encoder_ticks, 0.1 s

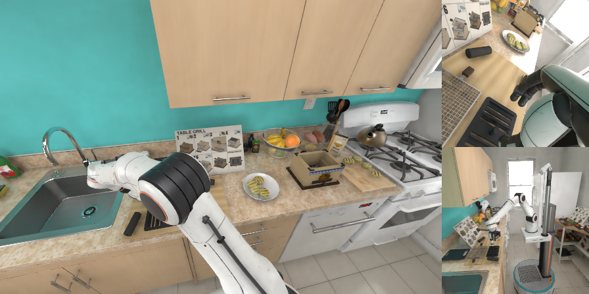R joints -41 34 85 -62 110 109, 536 254 112, 2 -5 -100, -10 -99 4, 74, tips 21 19 176, 33 114 178, 9 114 178, -14 57 94, -30 55 85. Torso joints 587. Base. Camera 26 133 760, 78 -23 -58, -29 -96 0
1583,2440,3018,1338,3296,3285,74,21,19,176,33,114,178,9,114,178,-14,57,94,-30,55,85,587,0,0,2048

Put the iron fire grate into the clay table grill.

1569,2481,2968,1349,3317,3271,74,22,19,176,33,114,178,9,114,178,-14,57,94,-30,55,85,587,0,0,2048
